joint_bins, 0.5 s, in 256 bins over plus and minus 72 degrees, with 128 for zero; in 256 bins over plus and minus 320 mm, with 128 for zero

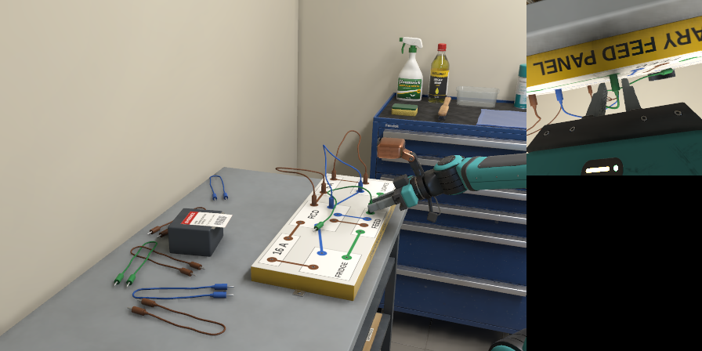R joints 62 -29 140 69 39 -88, 376 -315 64, 82 -30 -48, 34 94 0, 27. Base. Camera 721 1123 703, -3 -93 -35, -100 4 -1

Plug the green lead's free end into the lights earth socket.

128 122 124 106 128 156 63 128 128 128
